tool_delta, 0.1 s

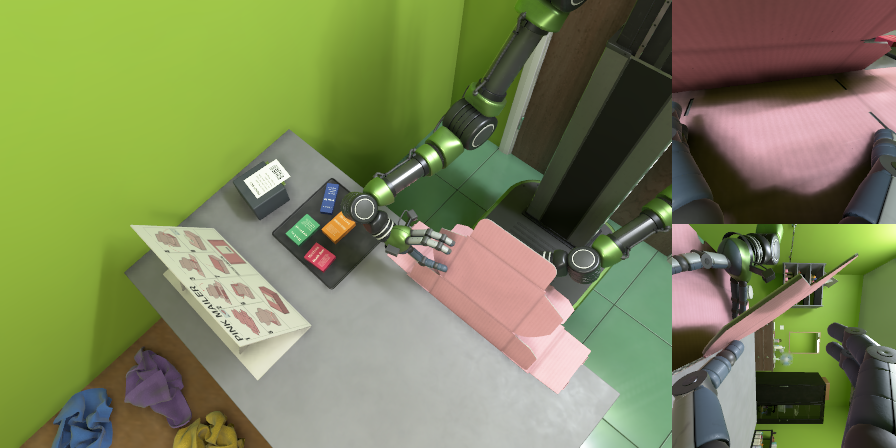R 124 1152 452, 89 -1 -46, 4 -99 10, 92, tips 0 -54 146, 12 55 147, -12 55 147. L 244 1295 399, -81 37 -45, -47 5 88, 126, tips 0 102 128, 12 -102 129, -12 -103 128. Base. Camera 1304, -10 90 43, 99 12 0

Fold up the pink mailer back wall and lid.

R514481519506507496503t500497499i500500500m500500500 L488501502499499498500t500501499i500500499m500503501 B500500500
